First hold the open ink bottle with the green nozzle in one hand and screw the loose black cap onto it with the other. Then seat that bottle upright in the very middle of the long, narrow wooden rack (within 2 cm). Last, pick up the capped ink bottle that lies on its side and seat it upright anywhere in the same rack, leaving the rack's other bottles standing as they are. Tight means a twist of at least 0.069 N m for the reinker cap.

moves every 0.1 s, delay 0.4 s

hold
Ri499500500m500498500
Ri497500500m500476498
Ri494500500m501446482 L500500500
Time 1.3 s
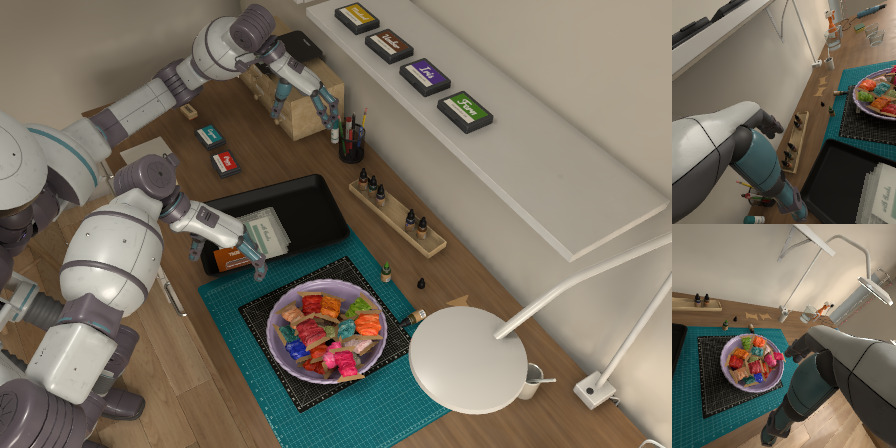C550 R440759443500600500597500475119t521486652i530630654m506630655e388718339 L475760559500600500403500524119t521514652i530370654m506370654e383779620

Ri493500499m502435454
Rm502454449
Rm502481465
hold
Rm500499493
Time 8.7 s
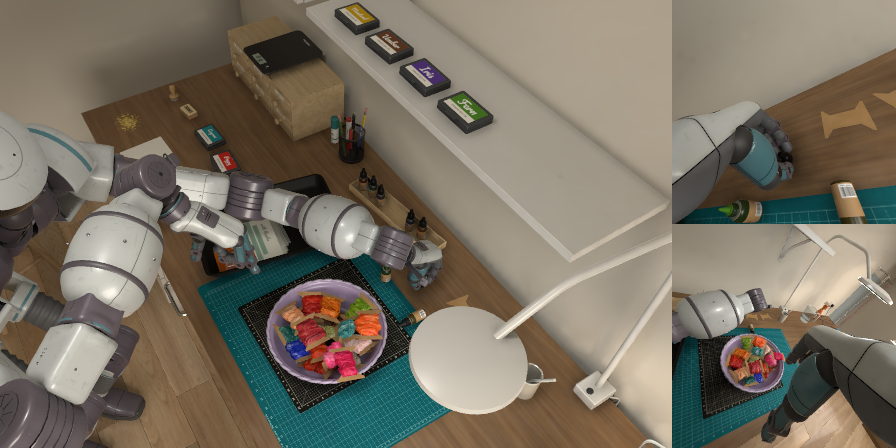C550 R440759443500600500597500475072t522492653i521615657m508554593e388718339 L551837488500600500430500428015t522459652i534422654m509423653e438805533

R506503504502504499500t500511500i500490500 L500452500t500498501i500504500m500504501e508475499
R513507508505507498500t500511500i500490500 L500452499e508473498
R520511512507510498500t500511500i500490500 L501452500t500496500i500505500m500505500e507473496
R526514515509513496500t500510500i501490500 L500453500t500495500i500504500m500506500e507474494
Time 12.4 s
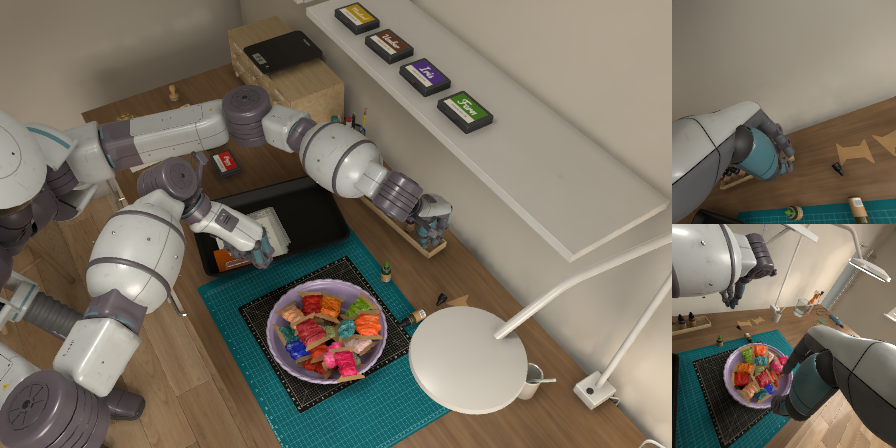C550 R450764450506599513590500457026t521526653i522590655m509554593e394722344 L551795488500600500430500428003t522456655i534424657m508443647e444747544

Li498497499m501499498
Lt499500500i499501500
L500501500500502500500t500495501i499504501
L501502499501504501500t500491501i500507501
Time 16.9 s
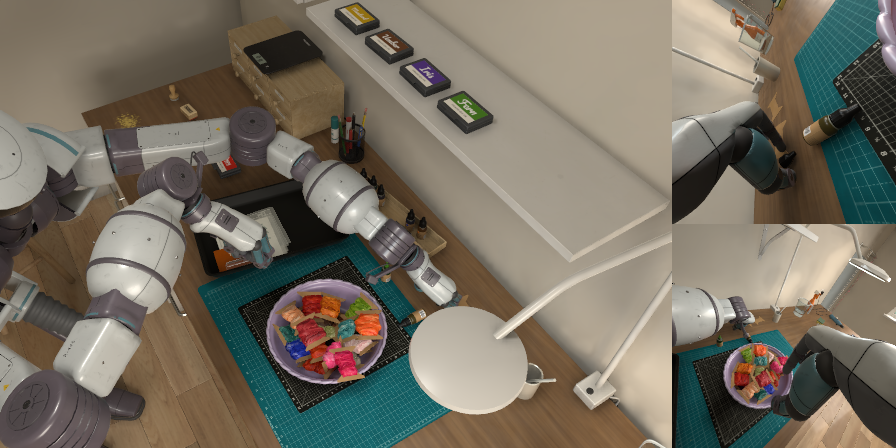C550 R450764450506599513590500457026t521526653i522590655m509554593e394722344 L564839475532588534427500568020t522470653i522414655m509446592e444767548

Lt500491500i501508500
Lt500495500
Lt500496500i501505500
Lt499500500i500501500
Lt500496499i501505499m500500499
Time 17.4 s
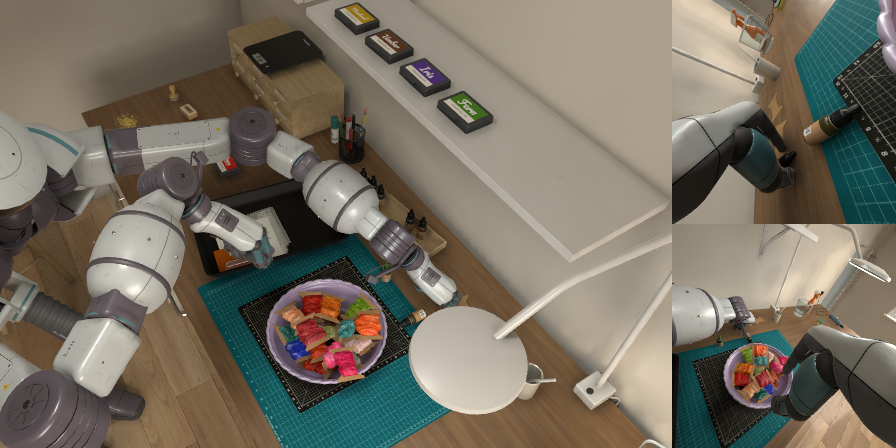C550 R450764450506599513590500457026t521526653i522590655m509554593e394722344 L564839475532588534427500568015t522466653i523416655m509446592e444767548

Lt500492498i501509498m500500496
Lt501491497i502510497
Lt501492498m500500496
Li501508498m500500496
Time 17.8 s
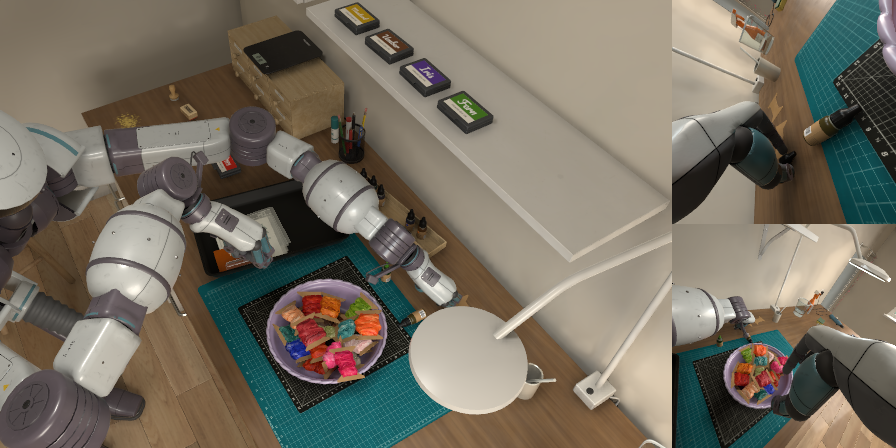C550 R450764450506599513590500457026t521526653i522590655m509554593e394722344 L564839475532588534427500568008t521462653i523421655m509446592e444767548

Lm500500496
Lm500500496
Lm500500496
hold
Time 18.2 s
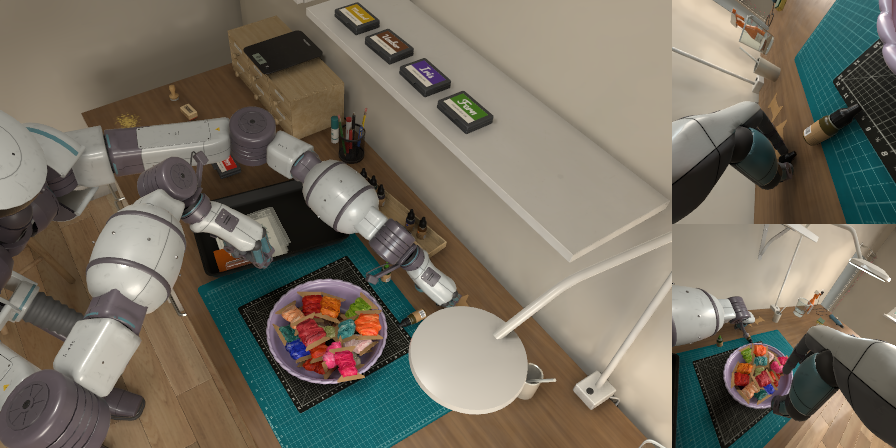C550 R450764450506599513590500457026t521526653i522590655m509554593e394722344 L564839476532588534427500568004t521459653i524424654m509446588e444767548

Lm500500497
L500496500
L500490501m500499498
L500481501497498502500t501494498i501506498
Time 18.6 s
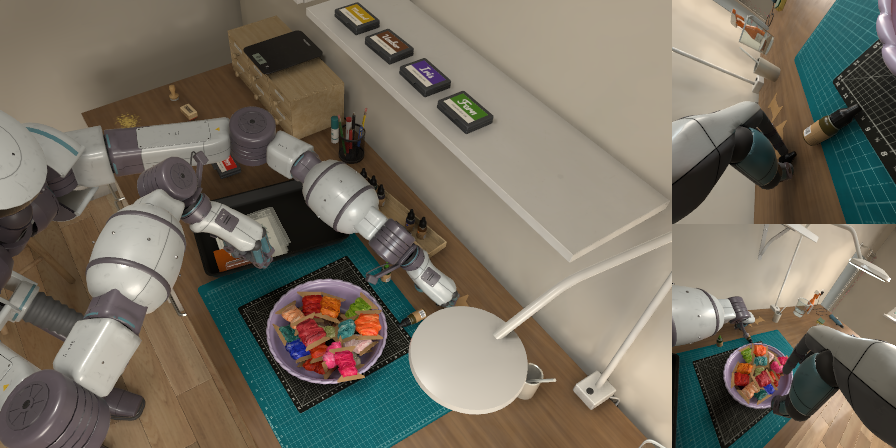C550 R450764450506599513590500457026t521526653i522590655m509554593e394722344 L564839475532588534427500568004t521460653i524424654m509446583e444767548

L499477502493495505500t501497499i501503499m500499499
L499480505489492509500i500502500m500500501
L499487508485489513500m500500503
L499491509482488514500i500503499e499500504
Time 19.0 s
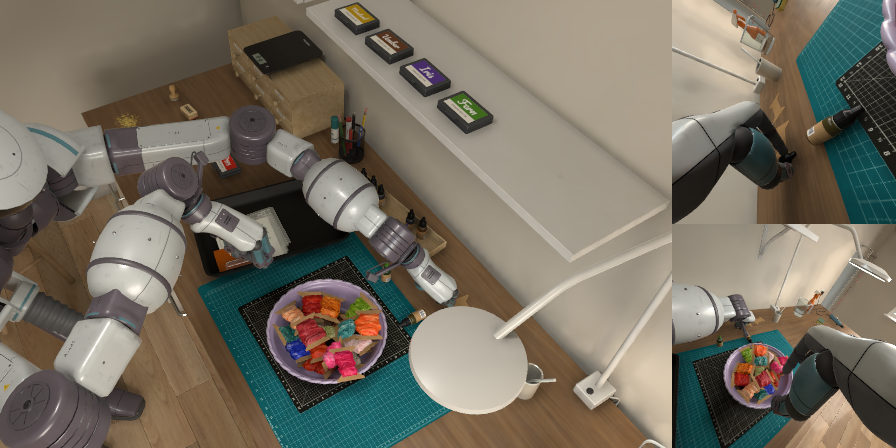C550 R451764450506599513590500457026t521526653i522590655m509554593e394722344 L564836476531589534427500568005t521460653i524424654m509445580e444766549

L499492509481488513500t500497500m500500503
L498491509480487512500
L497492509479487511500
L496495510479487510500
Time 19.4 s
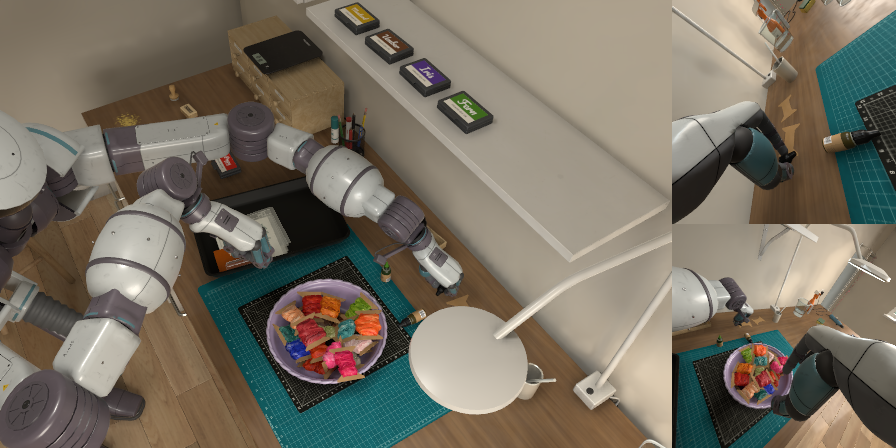C550 R450764450506599513590500457026t521526653i522590655m509554593e394722344 L562829477517596523420500559005t522460652i523423655m509445581e443765550

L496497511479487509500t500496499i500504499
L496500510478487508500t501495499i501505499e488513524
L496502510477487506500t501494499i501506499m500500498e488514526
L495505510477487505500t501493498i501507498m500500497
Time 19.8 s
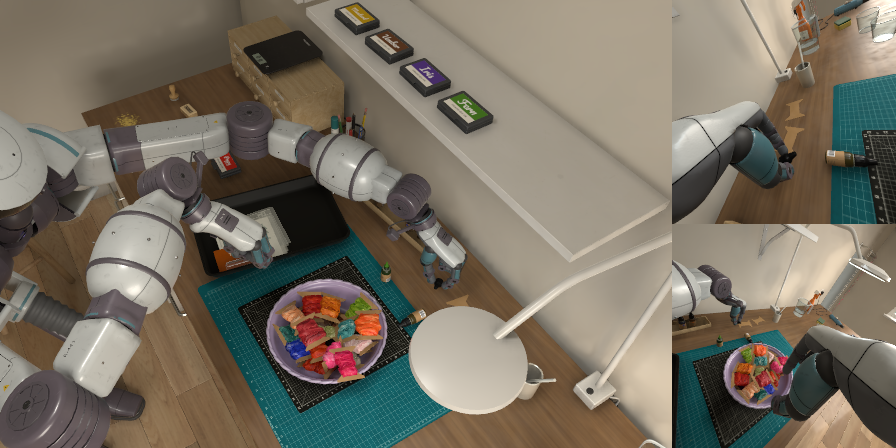C550 R450764450506599513590500457026t521526653i522590655m509554593e394722344 L560826480496599490409500541005t522460653i524423654m509445583e442767554

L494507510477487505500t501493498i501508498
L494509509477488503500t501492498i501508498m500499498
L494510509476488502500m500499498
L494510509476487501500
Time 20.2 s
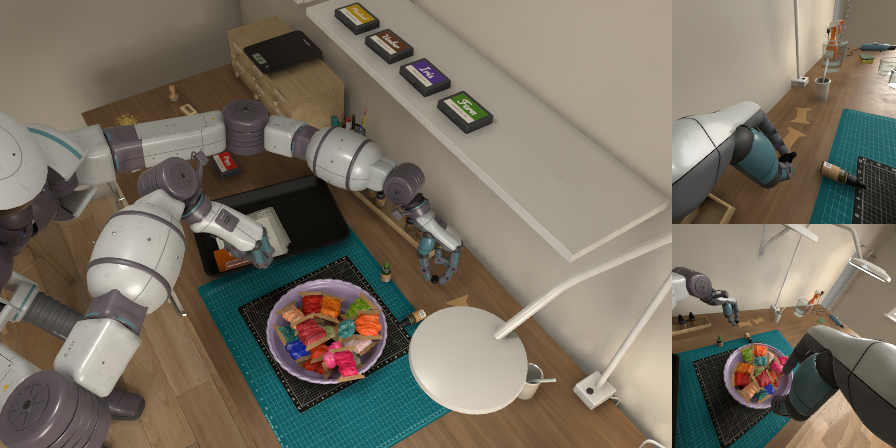C550 R450764450506599513590500457026t521526653i522590655m509554593e394722344 L558825483491590457402500522005t522460653i524424655m509445582e437773564

L494510508478488500500
L494514506482491499500e484522515
L496519504487493499500e488521508
L498519501493496500500e493518501
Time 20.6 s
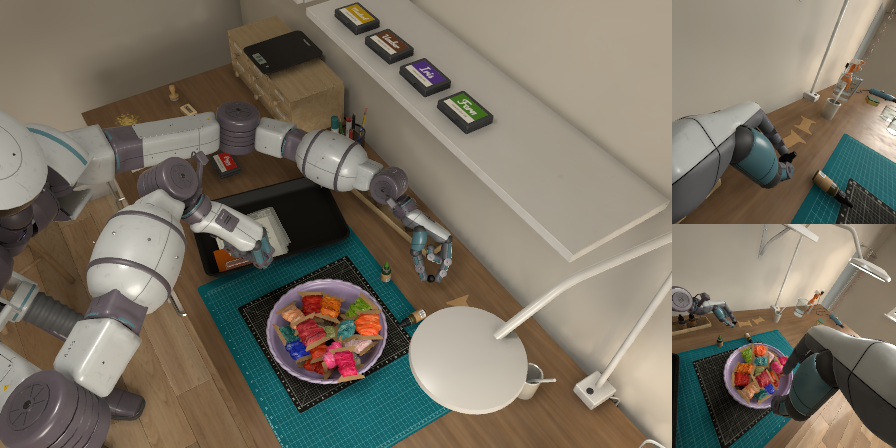C550 R451764450506599513590500457026t521526653i522590655m509554593e394722344 L556828486498569428400500503005t522459653i524424655m509444579e430783576

L499515500t501493498i501507498e497511498
L500508500t500496499i500504499
Lt500497499i500503499m500501502
Lm500501503
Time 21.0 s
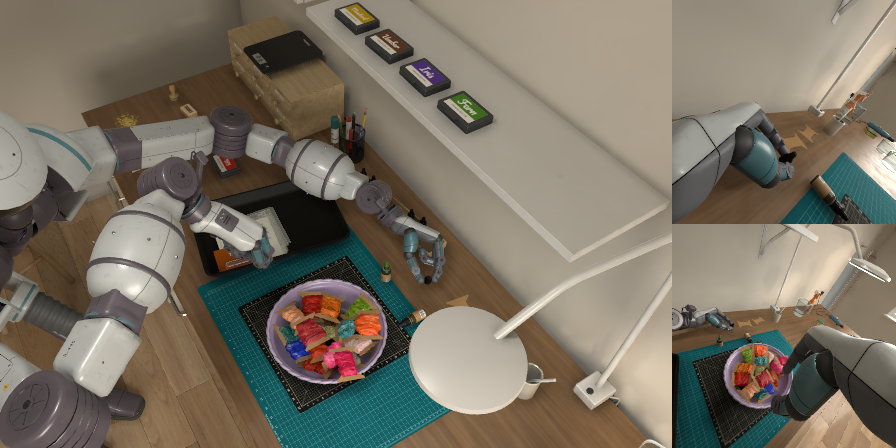C550 R450764450506599513590500457026t521526653i522590655m509554593e394722344 L554834488509551414401500490005t522459653i524424655m509444579e422792582

Lm500501503
Lm500500503
hold
L500502500
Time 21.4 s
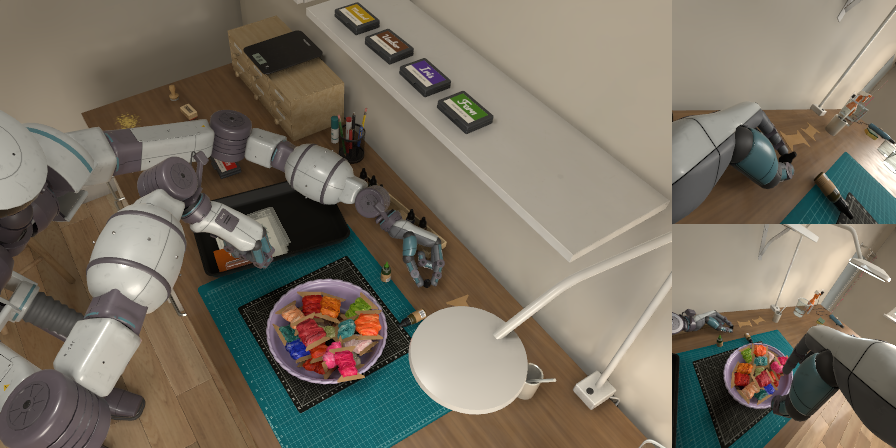C550 R450764450506599513590500457026t521526653i522590655m509554593e394722344 L554836488509550414401500490005t522460653i524424655m509445580e422796582

L500506501
L500509501
L500509500499500500500
L500507500
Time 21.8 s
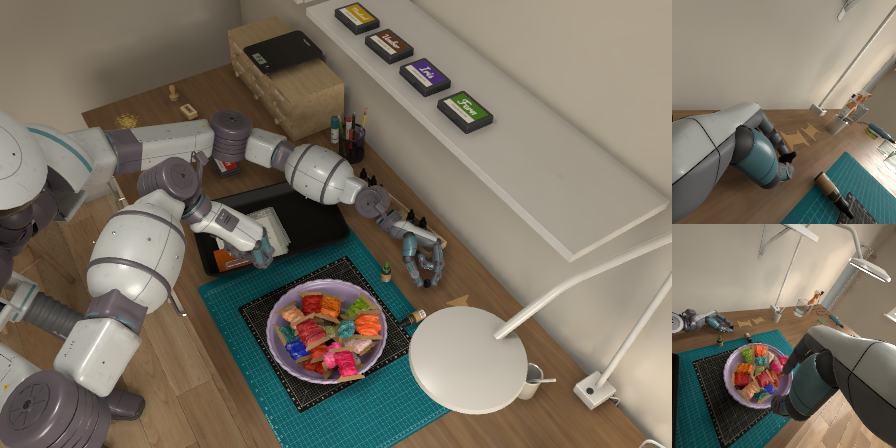C550 R450764450506599513590500457026t521526653i522590655m509554593e394722344 L554836488509550414401500490005t522460653i524424655m509445583e422795582

L500504500
L500503501
L500502501
L500503502
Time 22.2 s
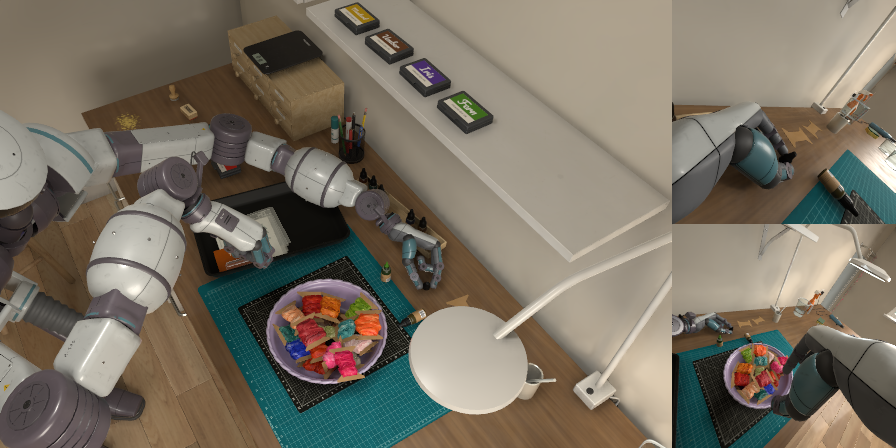C550 R451764450506599513590500457026t521526653i522590655m509554593e394722344 L554840488509550414401500490005t522460653i524424655m509445583e421798581

L500503503
hold
L500502502t498495499i501505499m500500499
Lt498494499i501506499m500500498
